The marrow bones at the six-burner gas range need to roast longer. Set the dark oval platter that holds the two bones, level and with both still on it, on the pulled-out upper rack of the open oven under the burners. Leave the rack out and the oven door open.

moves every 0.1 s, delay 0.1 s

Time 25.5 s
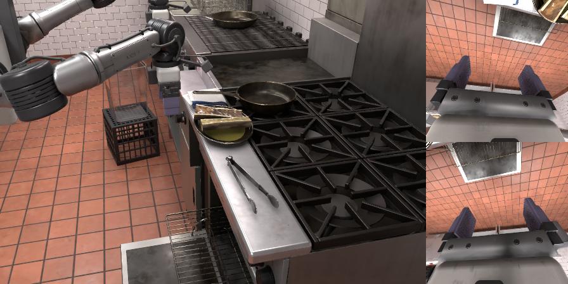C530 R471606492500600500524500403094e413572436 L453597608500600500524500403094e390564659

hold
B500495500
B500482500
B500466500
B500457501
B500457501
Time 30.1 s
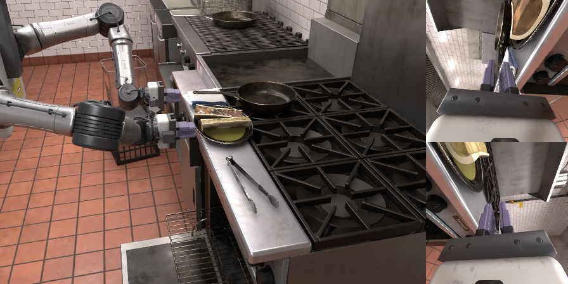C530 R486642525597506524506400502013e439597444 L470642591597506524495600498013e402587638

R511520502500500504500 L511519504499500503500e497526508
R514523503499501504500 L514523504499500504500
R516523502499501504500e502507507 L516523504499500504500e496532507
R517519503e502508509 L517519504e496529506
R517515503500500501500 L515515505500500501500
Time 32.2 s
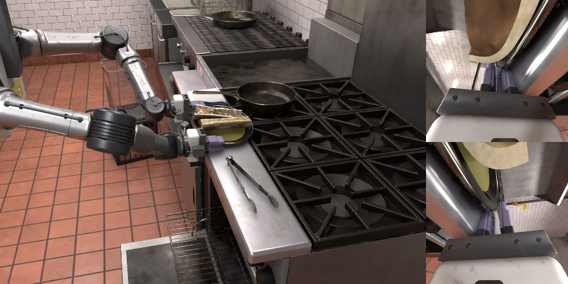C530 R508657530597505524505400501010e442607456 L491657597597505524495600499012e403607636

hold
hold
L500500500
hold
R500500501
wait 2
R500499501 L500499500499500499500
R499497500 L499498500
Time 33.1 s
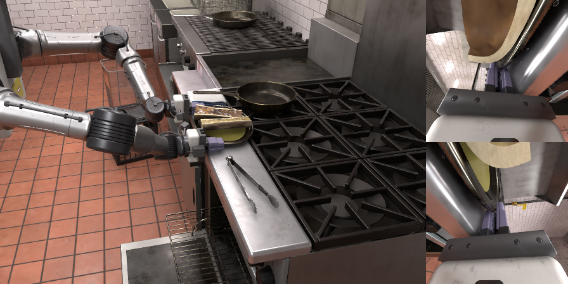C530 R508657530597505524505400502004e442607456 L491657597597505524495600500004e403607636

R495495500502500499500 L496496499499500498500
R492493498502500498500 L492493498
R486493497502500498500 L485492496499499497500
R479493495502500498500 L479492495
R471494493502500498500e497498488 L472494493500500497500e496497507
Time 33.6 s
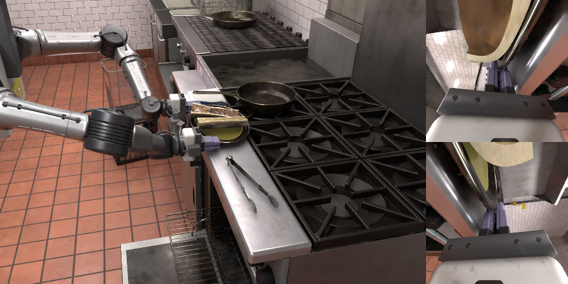C530 R503655529597504524504400502004e441606454 L487655596597504524496600500004e402606638

R465495492502500498500e496500486 L466495492e496497507
R460496491e492511479 L460496490e495502507
R457497490e490516478 L457497489
R455498489e492511483 L455498489e490516511
R455499490e494508488 L455499489e486527514
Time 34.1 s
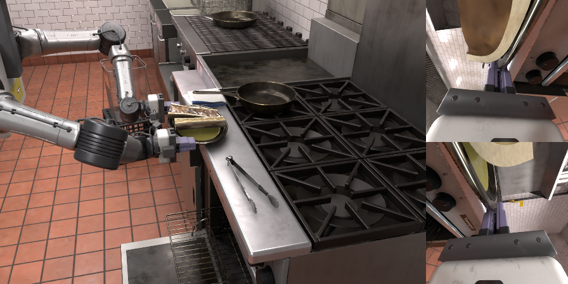C530 R483654524597503523502400501004e438609444 L466654591597503524497600500004e399606643

R458503491e493513489 L458502490e484533513
R461507491e490523487 L461506491e483537509
R466514492e488529489 L467513492e482541506
R472521494e487533491 L473520493e480543503
R480529496e487535495 L480529495e481540499
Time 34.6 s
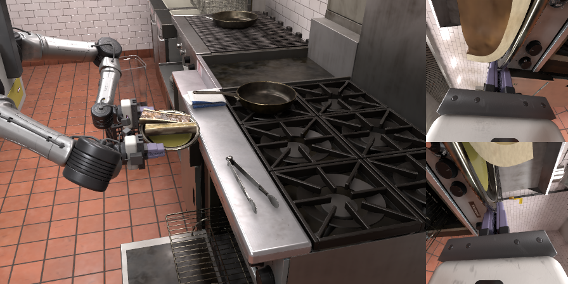C530 R460657518597502523502400501004e434618437 L444657585597503524497600500004e391624648

R487536498e485536497 L487536497e481539496
R494541499 L494541498e482536494
R498544500 L498544499499501498500e487530491
R502547501 L502546500e492525488
R504547501 L504547500e495522486
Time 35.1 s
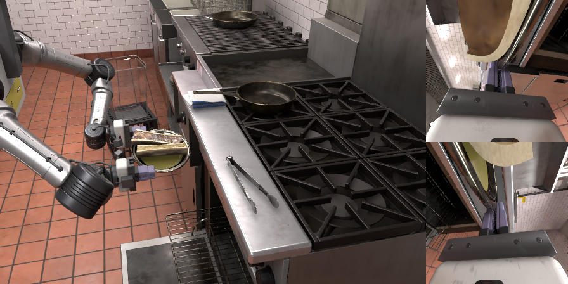C530 R454678517597502523502400501004e427636438 L437678583597502524498600500004e381644646

R505547501 L505547500e496521484
R505546501 L505547500e496521482
R505543502 L505543501e496519482
R506539502 L506539501e496517482
R505531502 L505531501e497515484
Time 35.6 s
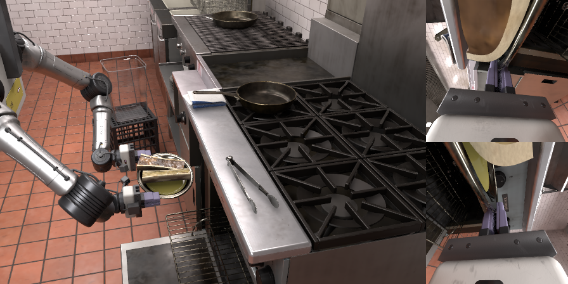C530 R456704517597502524502400501004e424649447 L439704584597501524499600500004e379656637

R504524501 L504524500e497512487
R503516501 L503516500e498508490
R502509501 L503509500
R502503501 L502503500
hold
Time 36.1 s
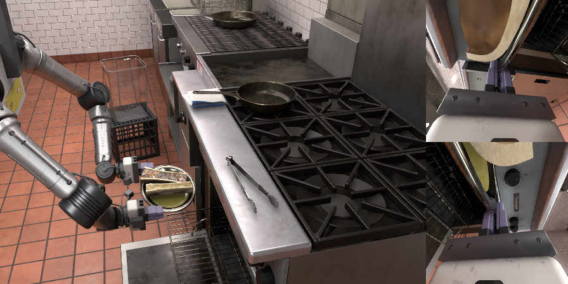C530 R457717518597502524502400501004e420655452 L441717584597501524498600500004e377661631

hold
R501498500
L502499500
R501501500e499504500 L502501500e501503500
R501506501e499509500 L501506500e500508500
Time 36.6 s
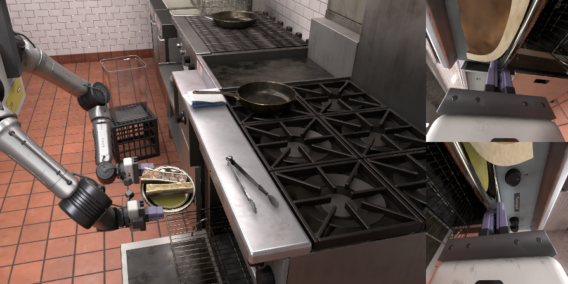C530 R458717518597503524502400501004e420655452 L441717584597502524498600500004e377661630

R501512500e500514500 L500512500e500514500
R500517500e500519500 L500517499e500519499
R501521500e499523501 L501521500e500522499
R501525501e498525502 L501525500e499524497
R501524501e498524502 L501524500e499524497
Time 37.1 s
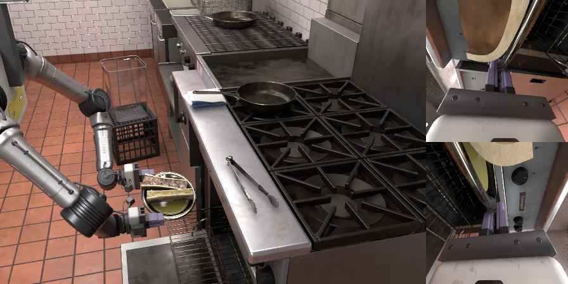C530 R458726518597502524502400501004e420664452 L441726584597502524498600500004e377669630

R500520500e499522501 L501520500e499521499
R501519500e500520500 L501518500e500520500
R501519501e500521500 L501519500e500521500
R501519501e500521500 L501519500e500521500
R501518500e500520500 L501518500e500520500
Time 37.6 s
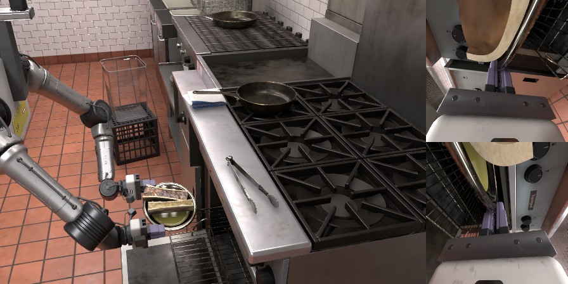C530 R458739518597503524502400501004e420676453 L441739584597502524498600500004e377682629

R501518500e500520500 L501518499e500520499
R501517500e500520500 L501517499e500520500
R501518500e500520500 L501518500e500520500
R501519501e500521500 L501518500e500520500
R501520501e499522500 L501519500e500521500
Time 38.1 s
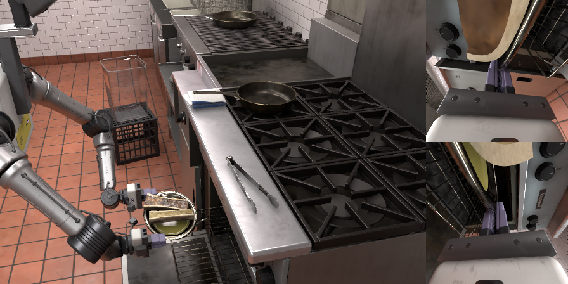C530 R458750517597502524502400501004e420687453 L441750584597502524498600500004e377693630

R501519501e499522500 L501520500e500521500
R501519500e500521501 L501520500e500521499
R501519500e500520501 L501519499e500521500
R501518500e500520500 L501518500e500521500
R501515501e501519499 L501515500e500519502
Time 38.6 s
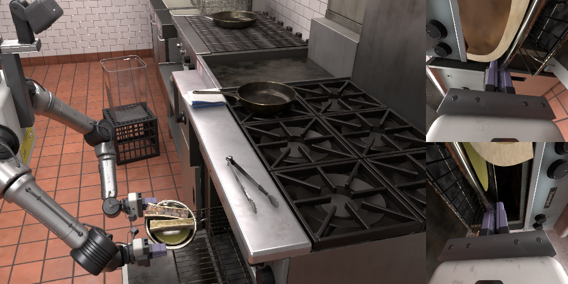C530 R458761518597502524502400501004e420699453 L441761584597502524498600500004e377704629

R501511501e502516498 L501511500e501516503
R501506501e501510499 L502505500e501510501
L502501500
hold
hold
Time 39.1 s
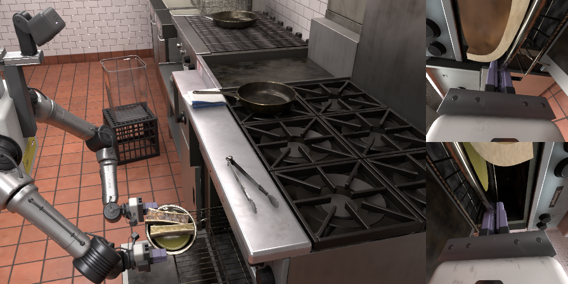C530 R458767518597502524502400501004e420705452 L441766584597501524498600500004e377711631

hold
R505501499 L504501498
R510504497 L510504497
R518507495 L518508494
R525511492 L525512492
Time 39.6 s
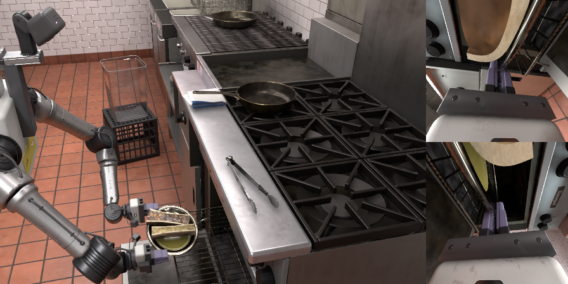C530 R459768517597503524502400501004e420705452 L443768584597502524498600500004e378711629

R531515490 L531515490
R534517489 L534517489
R532517490 L532517489
R527516492e499506516 L527516491499500500500
R519514495501500500500 L520513494
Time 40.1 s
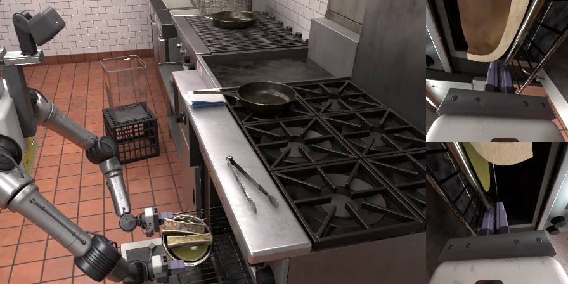C530 R475777512597502524502400501004e419708457 L459777579597501524499600500004e381716613

R513511498501500501500 L513511497499499501500
R507509499 L507509498
R503506500501501501500 L503507500499500501500
R501504501 L502504500
R501503501501500501500 L501503500
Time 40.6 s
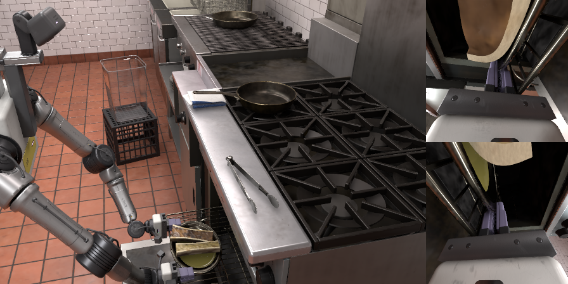C530 R482783510597504524504400501004e418710462 L465783577597504524496600500004e382718602

L501501500498500500500
hold
hold
R501499500501500500500 L501499500500500499500
hold
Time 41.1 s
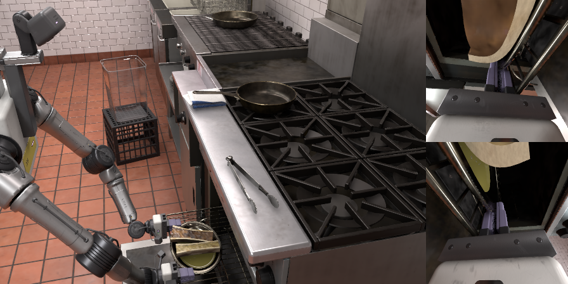C530 R482783510597504524504400501004e418711463 L465783577597504524496600499004e382719601

hold
hold
L501499500500500499500
hold
hold
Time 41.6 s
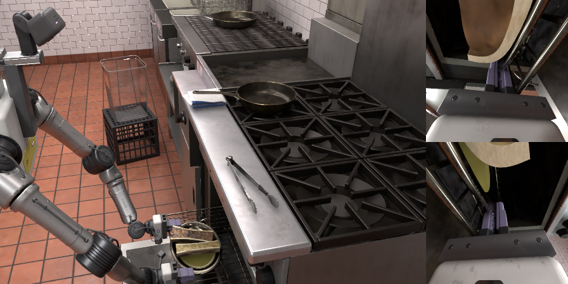C530 R482783510597505524504400501004e418711463 L465783577597503524496600501004e382719601

hold
R501500500500500500510 L501500500499500500510
R501500500500500500509 L501500500499500500509
hold
hold
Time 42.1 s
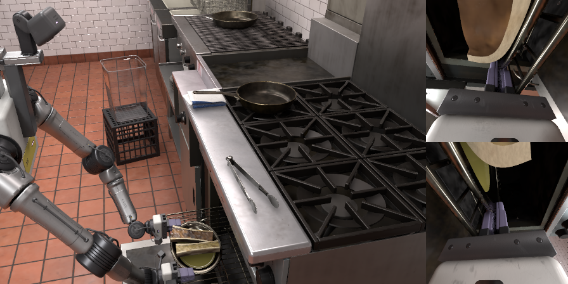C530 R482783510597505524504400502006e418711463 L465783577597503524496600501004e382719600

hold
hold
R499501500 L499501500
R495501500 L496501499499500501500
R490502500500500501500 L491502498498500502500
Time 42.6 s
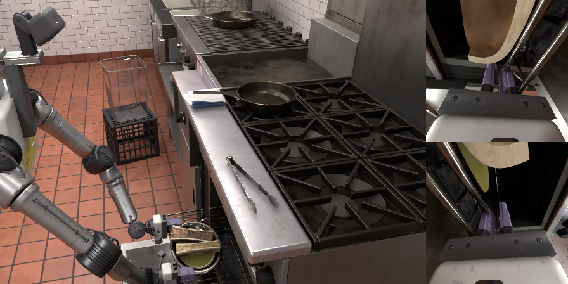C530 R482783510597504524504400501013e418711463 L466783577597503524497600500012e382719601

R483501499 L485501496
R479501499 L481501493
R479500501 L482500489
R481500504500500500488 L486500488500500500488
R484500507 L490500487
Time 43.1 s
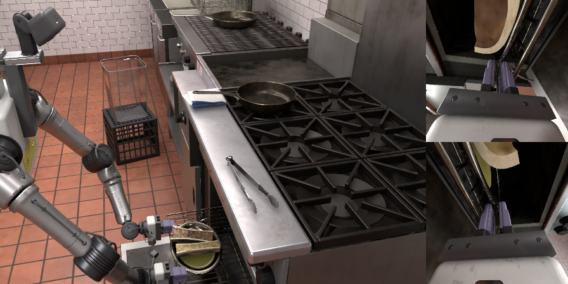C530 R474783511597505524505400501013e417711459 L459783574597505524495600499013e380719605

R488500509 L493500488
R493500508 L497500491
R498500505 L500500494
R501500503 L502500497
R503500501 L503500500
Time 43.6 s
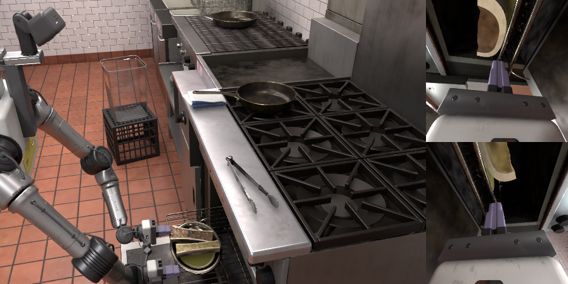C530 R468783514597505524505400501000e416712459 L455783568597505524495600499000e379721602

R505500501 L505500501
R508500502 L508499502
R510500503e504497506 L510499503
R511499503 L511500503
R512499503 L512500503
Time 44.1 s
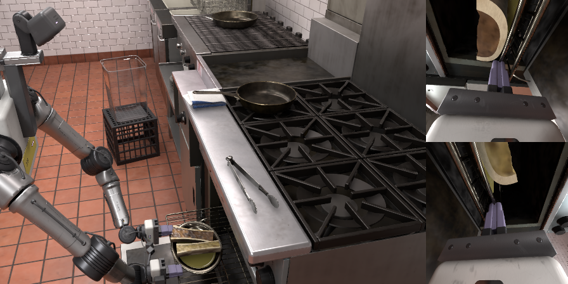C530 R472783515597505524505400501000e417712461 L458783569597505524495600499000e380720601

R512499503 L512500503
R512500503 L512499502
R512500503 L511499502
R511499503 L511499502
R509499502 L509500502
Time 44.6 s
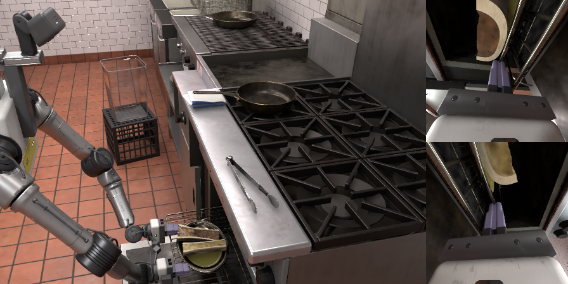C530 R478783516597505524505400501000e417712465 L464783570597505524495600499000e381720597

R506500501 L507500501
R504500501 L504500501
hold
hold
hold
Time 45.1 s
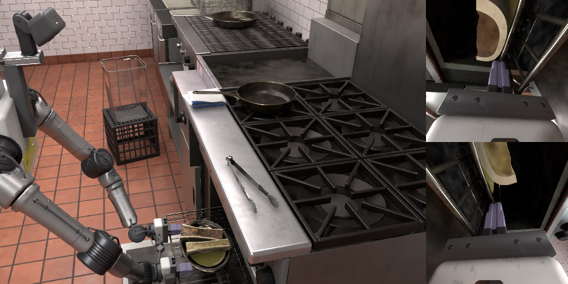C530 R480783517597505524505400501000e418712466 L467783571597505524495600499000e382719595

hold
L501500501
hold
hold
R501500500500500500510 L501499500500500500510
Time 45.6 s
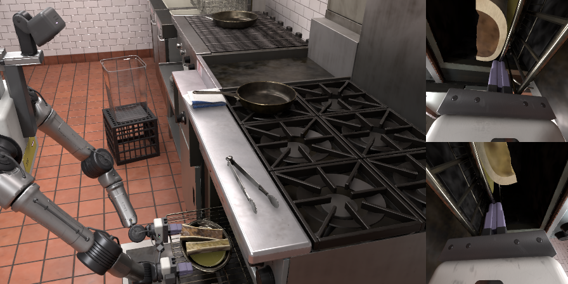C530 R480783517597505524505400501000e418712466 L467783571597505524495600499000e382719595

R498500500500500500507 L498499500500500500507
R494499499500500500514 L494498499500500500514
R486498497 L487498497e500499511
R479496495500500500517 L480496495500500500527e499499515
R474492493 L474493494e497499520
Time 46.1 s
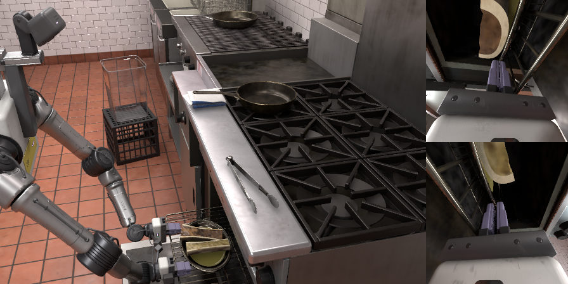C530 R477783517597505524505400501004e418712464 L464782570597505524495600499004e381719598

R471489492500500500536 L470489493500500500531
R469485493e502492479 L468485493
R468482493e502491480 L468483493
R471483493e500492481 L471483493
R476486494 L476485494
